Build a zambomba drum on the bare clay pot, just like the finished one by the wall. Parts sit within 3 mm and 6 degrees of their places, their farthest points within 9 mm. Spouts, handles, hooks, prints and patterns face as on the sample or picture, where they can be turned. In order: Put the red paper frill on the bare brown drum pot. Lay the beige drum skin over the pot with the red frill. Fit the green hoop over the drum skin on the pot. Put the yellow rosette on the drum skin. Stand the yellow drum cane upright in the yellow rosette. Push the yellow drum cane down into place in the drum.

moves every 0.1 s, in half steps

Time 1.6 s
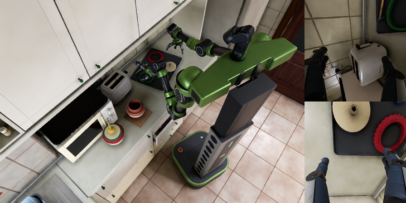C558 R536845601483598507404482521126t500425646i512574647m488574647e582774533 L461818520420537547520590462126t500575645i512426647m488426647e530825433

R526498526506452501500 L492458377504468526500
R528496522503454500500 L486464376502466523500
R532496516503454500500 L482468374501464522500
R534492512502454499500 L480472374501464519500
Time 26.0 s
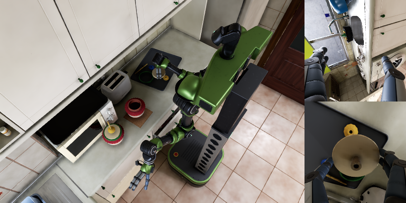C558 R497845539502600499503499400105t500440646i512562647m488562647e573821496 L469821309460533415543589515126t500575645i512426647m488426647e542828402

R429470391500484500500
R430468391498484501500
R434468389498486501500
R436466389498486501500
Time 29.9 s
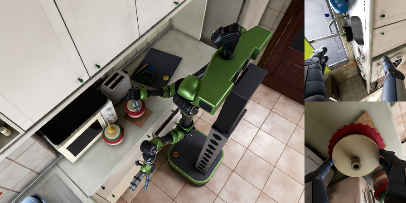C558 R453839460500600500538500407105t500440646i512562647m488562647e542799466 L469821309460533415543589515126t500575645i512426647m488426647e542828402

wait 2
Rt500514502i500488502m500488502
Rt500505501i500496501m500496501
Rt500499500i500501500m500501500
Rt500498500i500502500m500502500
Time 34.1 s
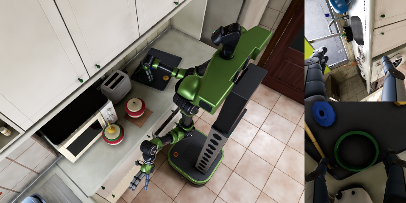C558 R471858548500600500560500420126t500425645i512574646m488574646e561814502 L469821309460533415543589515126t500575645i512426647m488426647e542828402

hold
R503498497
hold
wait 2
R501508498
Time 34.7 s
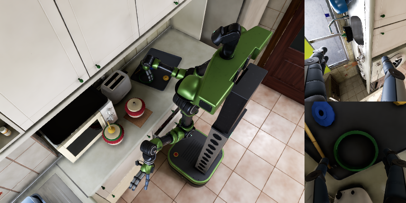C558 R471858547500600500560500420126t500425645i512574646m488574646e561814502 L469821309460533415543589515126t500575645i512426647m488426647e542828402

R501516496
R503526495
R503528495
R503528497
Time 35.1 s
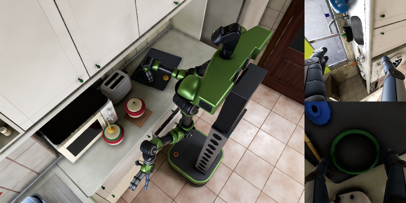C558 R471862546500600500560500420126t500425645i512574646m488574646e562814501 L469821309460533415543589515126t500575645i512426647m488426647e542828402

R502522499
R502514499
R502508501
hold
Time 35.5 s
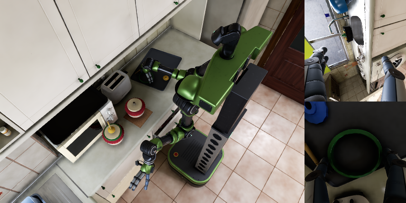C558 R471865546500600500560500420126t500425645i512574646m488574646e562814501 L469821309460533415543589515126t500575645i512426647m488426647e542828402

hold
hold
Rt500506500i500495500m500495500
hold
Rt500505500i500495500m500495500
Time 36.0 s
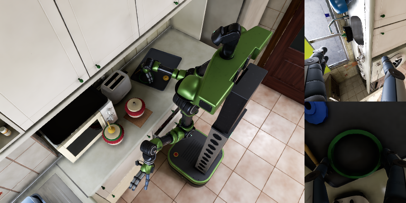C558 R471866546500600500560500420126t500428645i512571646m488571646e562814501 L469821309460533415543589515126t500575645i512426647m488426647e542828402

Rt500507503i500495502m500495502
Rt500522506i500483505m500484505
Rt500537506i500472506m500472506
Rt500541504i500468505m500468505
Rt500540503i500467504m500468504
hold
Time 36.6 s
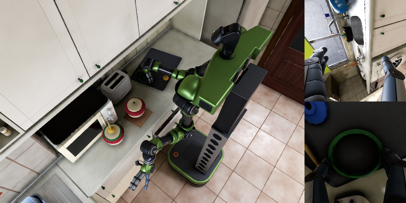C558 R471866546500600500560500420121t500431646i512570647m488570647e562814501 L469821309460533415543589515126t500575645i512426647m488426647e542828402

hold
R502484499
R503466495
R501444481
R500430461499502498500
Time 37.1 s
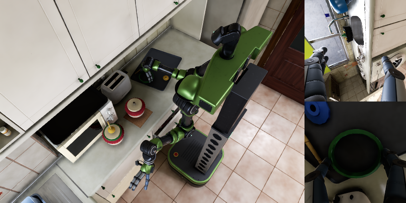C558 R471861545500600500560500420121t500431646i512570647m488569647e562814501 L469821309460533415543589515126t500575645i512426647m488426647e542828402

R497428428499506498500
R493430400499508496500
R490436382499510496500
R487436379497510497500
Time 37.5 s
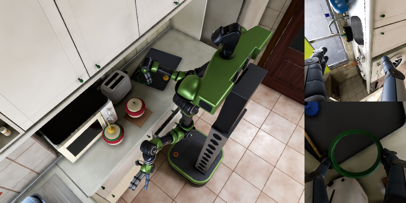C558 R470849530501600500556499417121t500431646i512570647m488570647e560814495 L469821309460533415543589515126t500575645i512426647m488426647e542828402

R483436378498512499500
R480434381498512499500
R478432382499512498500
R474432383500510500500
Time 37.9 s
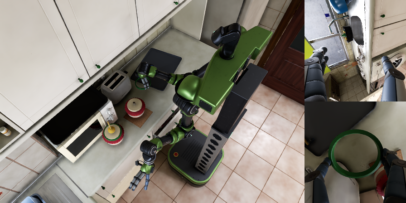C558 R466838509502600499550498414121t500431646i512570647m488570647e554811488 L469821309460533415543589515126t500575645i512426647m488426647e542828402

R472434381500510500500
R469438380498510501500
R469444378498510501500
R468450376499510502500
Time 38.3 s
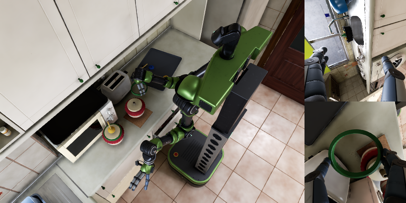C558 R460827488502600499545498411121t500431646i512570647m488570647e546805479 L469821309460533415543589515126t500575645i512426647m488426647e542828402

R468456376501510502500
R470464377501510502500
R475480395501508502500
R481498416501506502500
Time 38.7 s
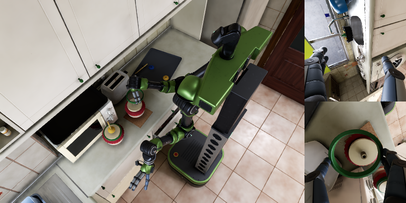C558 R454821466501600499540499408121t500431646i512570647m488570647e539797468 L469821309460533415543589515126t500575645i512426647m488426647e542828402

R491516451501504502500
R497526476
R502524493
R502514499
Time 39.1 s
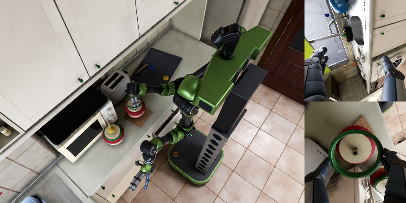C558 R452824460500600500538500407121t500431646i512570647m488570647e539795465 L469821309460533415543589515126t500575645i512426647m488426647e542828402

hold
hold
hold
R504510501
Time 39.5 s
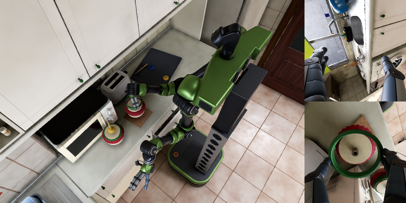C558 R452825460500600500538500407121t500431646i512570647m488570647e539795465 L469821309460533415543589515126t500575645i512426647m488426647e542828402

R505524503
R503540503
R503546503
R501542502
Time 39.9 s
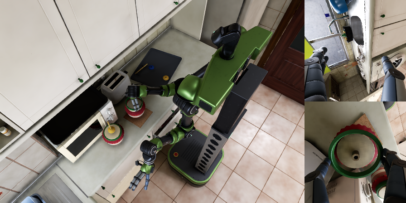C558 R452831460500600500538500407121t500431646i512570647m488570647e540797466 L469821309460533415543589515126t500575645i512426647m488426647e542828402

R502536501
R502528501
R504526501
R504526501
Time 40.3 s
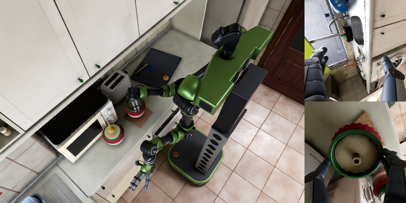C558 R452836460499600500538500407121t500431646i512570647m488570647e541798466 L469821309460533415543589515126t500575645i512426647m488426647e542828402

R504534501
R504542501
R504542501
R504540501
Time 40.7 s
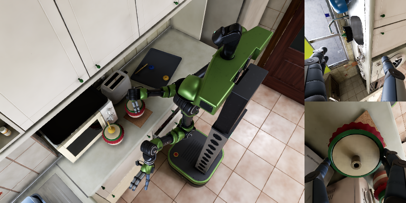C558 R452840460499600500538500407121t500431646i512570646m488570647e541798466 L469821309460533415543589515126t500575645i512426647m488426647e542828402

R504534501
R504530501
R504530501
hold
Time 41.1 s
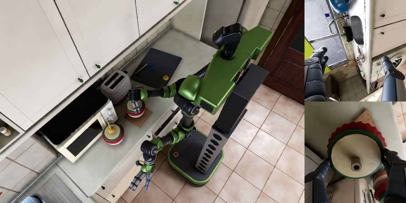C558 R452840460498600500538501407122t500431646i512570646m488570647e541798466 L469821309460533415543589515126t500575645i512426647m488426647e542828402

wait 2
R504520501
R506514500
R506508500
R504502501
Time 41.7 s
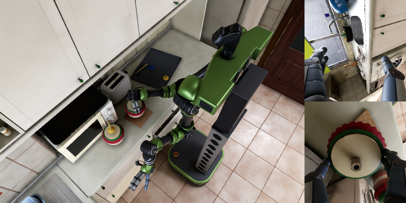C558 R452840460499600500538500407122t500431646i512570646m488570647e541799466 L469821309460533415543589515126t500575645i512426647m488426647e542828402

R504500501
Rt500530505i500476505m500476505
Rt500510502i500492502m500492502
Rt500499500i500501500m500501500
R504500501t500498500i500502500m500502500
Rt500498501i500503501m500503501
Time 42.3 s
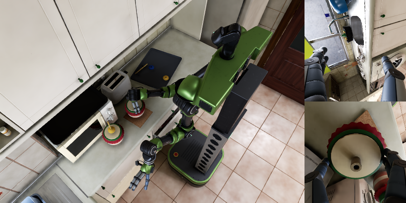C558 R452840460500600500538500407126t500428645i512573646m488573646e541799466 L469821309460533415543589515126t500575645i512426647m488426647e542828402

Rt500498501i500502501
hold
Rm500499500
R504496501
R504484501
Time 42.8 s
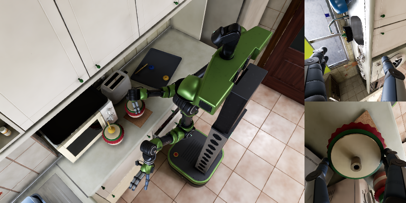C558 R452840460500600500538500407126t500426646i512575647m488574647e542799466 L469821309460533415543589515126t500575645i512426647m488426647e542828402

R505468503t500504500i500495500m500496500
R512448513500502500500t500511500i500487500m500488500
R524438529500506500500t500511500
R544450556500510500500t500510499i500490499m500490499
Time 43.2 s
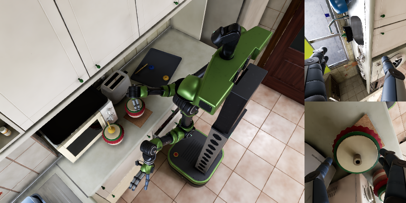C558 R454833462500600500537500407110t500436646i512563647m488563647e542799467 L469821309460533415543589515126t500575645i512426647m488426647e542828402

R564468582500514500500t500510499i500490499m500490499
R576490604500518500500t500511500i500489500m500489500
R578504611498520501500t500512500i500488500m500488500
R577518614500522500500t500512500i500488500m500488500
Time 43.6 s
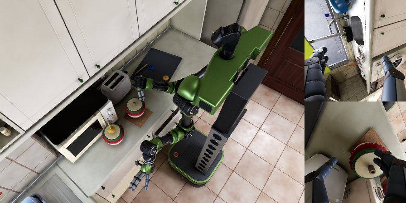C558 R463829476499600499529499404089t500447646i512553647m488553647e549807474 L469821309460533415543589515126t500575645i512426647m488426647e542828402

R575526614500522500500t500511500i500488500m500488500
R574532612502522499500t500513499i500490500m500490500
R574536610502524499500t500502500i500498500m500498500
R575540608502526499500t500508499i500493499m500493499
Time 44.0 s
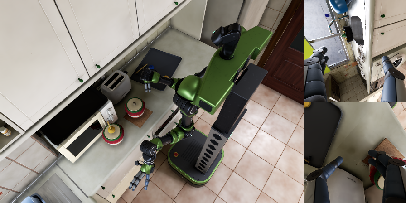C558 R478835498499600499514499401060t500462645i512539647m488539647e560815483 L469821309460533415543589515126t500575645i512426647m488426647e542828402

R579540607502526499500t500498500i500499500m500499500
R581540606499526498500i500501500m500501500
R582538604499526498500i500502500
R584538603501526498500m500501500
